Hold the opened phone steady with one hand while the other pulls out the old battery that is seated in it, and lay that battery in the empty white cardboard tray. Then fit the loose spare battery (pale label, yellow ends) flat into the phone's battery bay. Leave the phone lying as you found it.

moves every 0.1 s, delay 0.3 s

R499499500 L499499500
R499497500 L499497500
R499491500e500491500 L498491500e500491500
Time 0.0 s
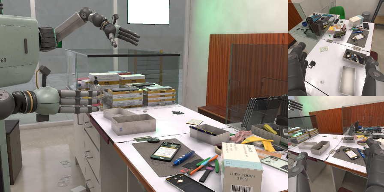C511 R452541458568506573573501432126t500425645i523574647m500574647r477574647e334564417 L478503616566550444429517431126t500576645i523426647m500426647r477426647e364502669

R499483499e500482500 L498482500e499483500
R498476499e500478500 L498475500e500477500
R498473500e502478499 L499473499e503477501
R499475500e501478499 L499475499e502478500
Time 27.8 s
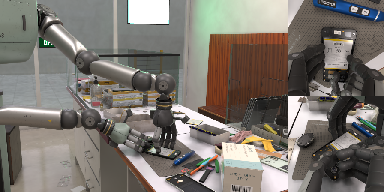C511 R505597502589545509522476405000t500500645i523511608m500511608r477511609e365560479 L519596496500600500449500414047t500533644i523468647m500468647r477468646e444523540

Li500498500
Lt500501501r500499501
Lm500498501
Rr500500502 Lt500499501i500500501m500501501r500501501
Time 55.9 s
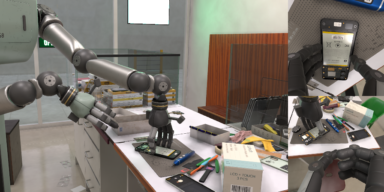C511 R478565465582557509526478406000t500500645i523511608m500511608r477511608e348563464 L516597497500600500449500414064t500542645i523460647m500460647r477460647e442521536

Lt500495500m500499500
Lt500495500
Lt500495500
Lt500495500
Lt500495500
Lt500495500
Lt500494499i500503500m500503500r500503500
Lt500480495i500511499m500511499r500511499
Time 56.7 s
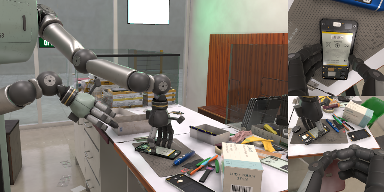C511 R478565465582557509526478406000t500500645i523511608m500511608r477511608e348563464 L516596497500600500448500414058t500536645i523460647m500460647r477460647e442521536

Lt500467488i500519497m500519497r500519497
Lt500463485i500520496m500520496r500520496
hold
hold
hold
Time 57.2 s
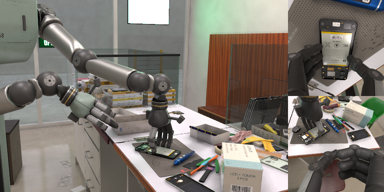C511 R478565465582557509526478406000t500500645i523511608m500511608r477511608e348563464 L516596497500600500448500415054t500534645i523462646m500463646r477463647e441521536

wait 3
L499500503
L499499503
hold
L499498503
L499497502
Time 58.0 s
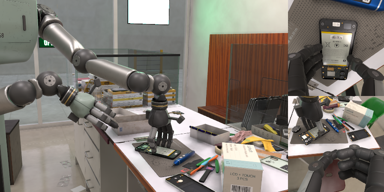C511 R478565465582557509526478406000t500500645i523511608m500511608r477511608e348563464 L516596497501600500448501415054t500534645i523462646m500463646r477463647e441521536

L499496501
L499495501
L498493501
L498491501
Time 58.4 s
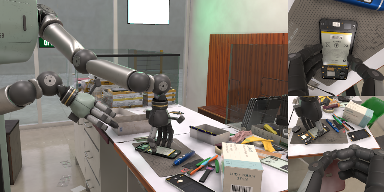C511 R478565465582557509526478406000t500500645i523511608m500511608r477511608e348563464 L516596498500600500448500415054t500534645i523462646m500462646r477463647e441521536

L498490501
L499492501
L499496501
hold
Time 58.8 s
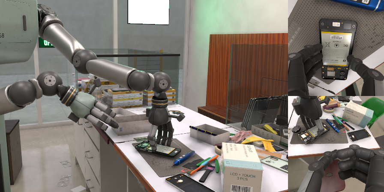C511 R478565465582557509526478406000t500500645i523511608m500511608r477511608e348563464 L516594498500600500448500415054t500534645i523462646m500462646r477463647e441521536

hold
L499491501500501500500
L500484501500504500500
L501485501500511500500
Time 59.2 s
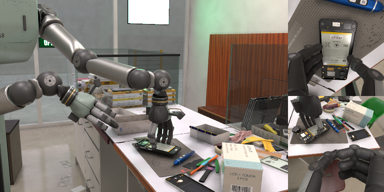C511 R478565465582557509526478406000t500500645i523511608m500511608r477511608e348563464 L516593498500600500448500415054t500534645i523462646m500462646r477463647e442521536

L501491501500516500500
L502494501500519500500
L503495501500519500500
L502497501500519500500
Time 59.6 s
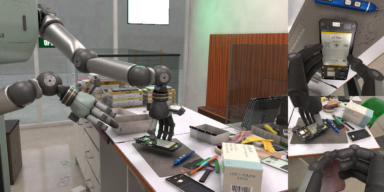C511 R478565465582557509526478406000t500500645i523511608m500511608r477511608e348563464 L516589497500600500442500419054t500534645i523462646m500462646r477463647e442521536

L501497500499519500500
L502498500499519500500
L502498501500518500500
L502498501500518500500
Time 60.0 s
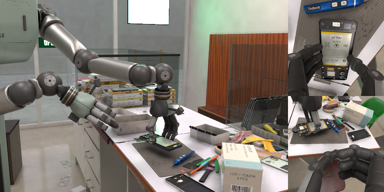C511 R478565465582557509526478406000t500500645i523511608m500511608r477511608e348563464 L518587497500600501421500439054t500534645i523462646m500462646r477463647e443522538

L502498500500519500500
L502499500500519500500
L502498500499519500500
L502498501499519500500
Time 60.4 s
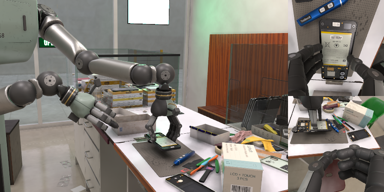C511 R478565465582557509526478406000t500500645i523511608m500511608r477511608e348563464 L519587497500600500407500463054t500534645i523462646m500462646r477463647e443522539

L502498501500519500500
L502499500500518500500
L502499500500518500500
L502501501500519500500
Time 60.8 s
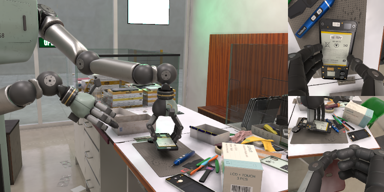C511 R478565465582557509526478406000t500500645i523511608m500511608r477511608e348563464 L521587496500600500400500491054t500534645i523462646m500462646r477463647e444523541

L502503501499518500500
L502506501499515500500
L501508500500512500500
L500512500500507500500
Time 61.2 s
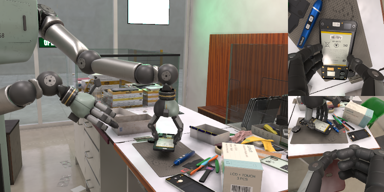C511 R478565465582557509526478406000t500500645i523511608m500511608r477511608e348563464 L522587496500600500402500520054t500534645i523462646m500462646r477463647e445522541

L498514501
L498512502
L498507501
L499502501
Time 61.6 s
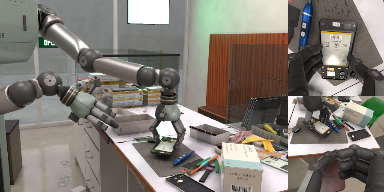C511 R478565465582557509526478406000t500500645i523511608m500511608r477511608e348563464 L523592496500600500407500537054t500534645i523462646m500462646r477463647e446520541

hold
L498499502
hold
Lt500464486i500519497
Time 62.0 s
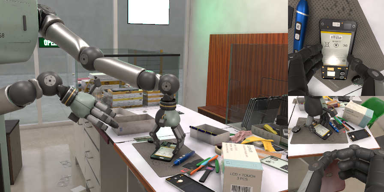C511 R478565465582557509526478406000t500500645i523511608m500511608r477511608e348563464 L523596496500600500407500537054t500534645i523462646m500462646r477463647e447518541

Lt500473491i500514498m500514498r500514498
L498498502t500491498i500506499m500506499r500506499
Lt500505500i500501500m500499500r500499500
L498497501t500507500i500499500
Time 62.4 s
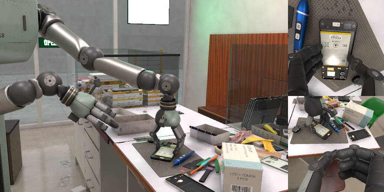C511 R478565465582557509526478406000t500500645i523511608m500511608r477511608e348563464 L523596496500600500407500537054t500534645i523462646m500462646r477463647e447519541

L498494501t500507500
L497491501
L492493499t500502500
L487496497
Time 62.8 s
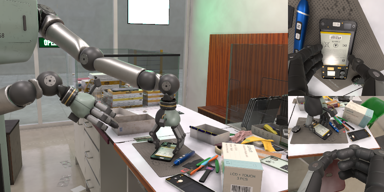C511 R478565465582557509526478406000t500500645i523511608m500511608r477511608e348563464 L523596496500600500407500537058t500538645i523462646m500462646r477462647e447519541

L487499497
L491501498
L495504499
L498505500
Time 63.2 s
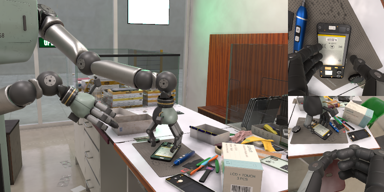C511 R478565465582557509526478406000t500500645i523511608m500511608r477511608e348563464 L520594495500600500407500537061t500541645i523461646m500462646r477462647e444523541

L499503501
L498501501
L497501502
L496501502
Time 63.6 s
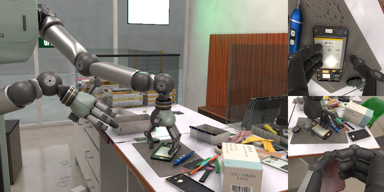C511 R478565465582557509526478406000t500500645i523511608m500511608r477511608e348563464 L519596494500600500407500537061t500541645i523461646m500462646r477462647e443525541

L496500502
L496500503i500501500
L497499503
L498497502
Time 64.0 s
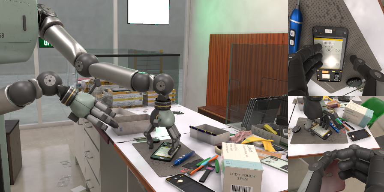C511 R478565465582557509526478406000t500500645i523511608m500511608r477511608e348563464 L518596494500600500407500537061t500541645i523461646m500461646r477461647e442525541

L499492501
L499488501
L498491501
hold
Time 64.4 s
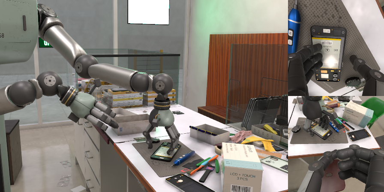C511 R478565465582557509526478406000t500500645i523511608m500511608r477511608e348563464 L517595494500600500407500537061t500541645i523461646m500461646r477462647e442527542

hold
hold
hold
L499499501
L500499500
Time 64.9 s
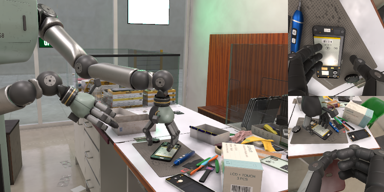C511 R478565465582557509526478406000t500500645i523511608m500511608r477511608e348563464 L517593494500600500407500537061t500541645i523461646m500461646r477462647e442527542

hold
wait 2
L500504502
L501508503
L501508502
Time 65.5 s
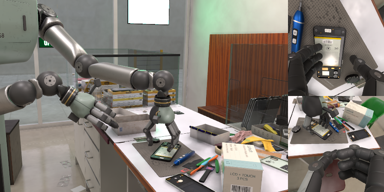C511 R478565465582557509526478406000t500500645i523511608m500511608r477511608e348563464 L518593494500600500407500537061t500541645i523461646m500461646r477462647e442526542

L500505501
L499503501
L497504501
L496504502
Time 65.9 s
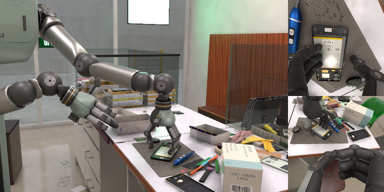C511 R478565465582557509526478406000t500500645i523511608m500511608r477511608e348563464 L519596495500600500407500537061t500541645i523462646m500462646r477462646e443525542

L495504502r500499500
L495503503i500499501
L494503503
L495501503m500500501
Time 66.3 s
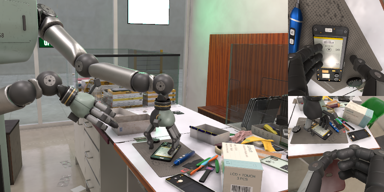C511 R478565465582557509526478406000t500500645i523511608m500511608r477511608e348563464 L518596494501600499407501537061t500541645i523462646m500462646r477462646e442526542

L496499502
L497494502m500501500
L497490501i500503500
L498491501i500501500
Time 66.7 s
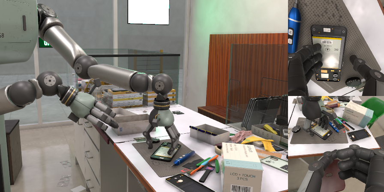C511 R478565465582557509526478406000t500500645i523511608m500511608r477511608e348563464 L518596495501600499407501537062t500541645i523459647m500461647r477461646e441528543

hold
hold
L499498501
hold
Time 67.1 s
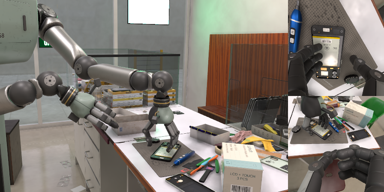C511 R478565465582557509526478406000t500500645i523511608m500511608r477511608e348563464 L517593495500600500407500537061t500541645i523461647m500462647r477461646e441528543

L500499501500500499500
L506499499499500498500
L513499496499500497500
L516499494499500496500
L515500494498500496500
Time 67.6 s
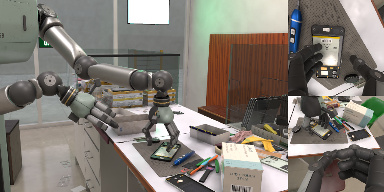C511 R478565465582557509526478406000t500500645i523511608m500511608r477511608e348563464 L517593495500600500407500537061t500541645i523461647m500462647r477461646e441528543

L510502497498500497500
L504505499499500498500
L500507500
L499505501
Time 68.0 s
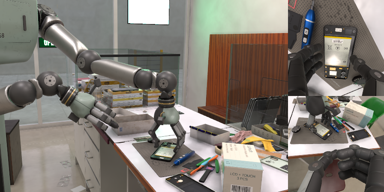C511 R478565465582557509526478406000t500500645i523511608m500511608r477511608e348563464 L524593492505600498407505537061t500541645i523461647m500462647r477461646e445521540

L498502501
Lt500499500
hold
hold
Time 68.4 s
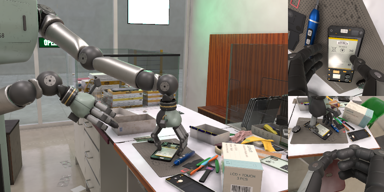C511 R478565465582557509526478406000t500500645i523511608m500511608r477511608e348563464 L526596492507600497407507537061t500541645i523461647m500462647r477461646e447518540

L497501502t500499501
L497502502
L496502502
L495502503
hold
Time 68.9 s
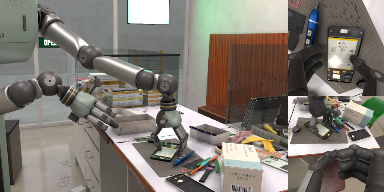C511 R478565465582557509526478406000t500500645i523511608m500511608r477511608e348563464 L525596492507600497407507537061t500540645i523461647m500462647r477461646e447518540

L496502502
Lt500502500
Lt500503500
hold
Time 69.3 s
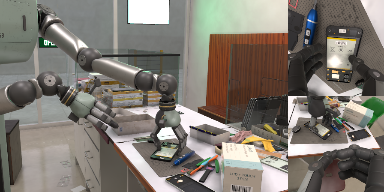C511 R478565465582557509526478406000t500500645i523511608m500511608r477511608e348563464 L525596492507600497407507537058t500538645i523461647m500462647r477461646e446520540

L497502502t500504501
Lt500505501
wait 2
L497501502t500505500
hold
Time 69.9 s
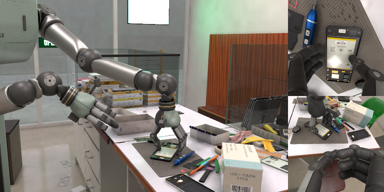C511 R478565465582557509526478406000t500500645i523511608m500511608r477511608e348563464 L525596492507600497407507537059t500538645i523461647m500462647r477461646e445520540

L497501502t500505500
L497500502
hold
hold
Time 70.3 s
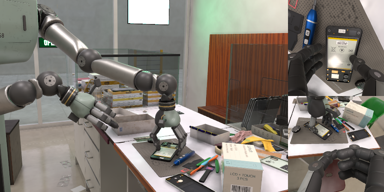C511 R478565465582557509526478406000t500500645i523511608m500511608r477511608e348563464 L525596492507600497407507537061t500540645i523461647m500462647r477461646e445521540

hold
L498499502
L498498502t500502500
L498495501
L498491501t500501500
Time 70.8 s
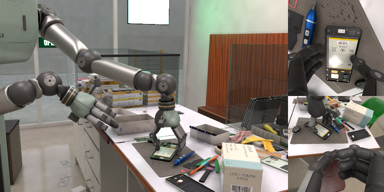C511 R478565465582557509526478406000t500500645i523511608m500511608r477511608e348563464 L524596492507600497407507537062t500542645i523461647m500462647r477461646e445521540

L498485501t500499500
L499478502t500498500
L499468502499500497500
L497462502497500494500t500498500
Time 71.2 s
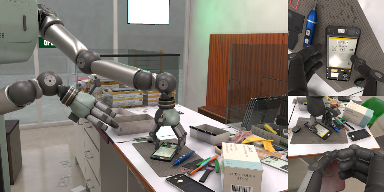C511 R478565465582557509526478406000t500500645i523511608m500511608r477511608e348563464 L524594492507600497407507537063t500543645i523461647m500462647r477461646e444522541

L495463503494500491500
L494466503491500488500
L493470503490500486500
L493473503490500485500
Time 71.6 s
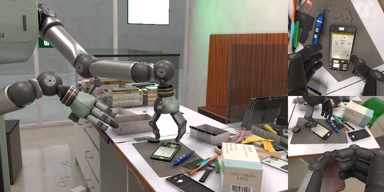C511 R478565465582557509526478406000t500500645i523511608m500511608r477511608e348563464 L524582492511599495408512537062t500541645i523461647m500462647r477461646e442528544

L494473503490500485500
L494473503491501485500
L494473502491501485500
L494475502491500486500
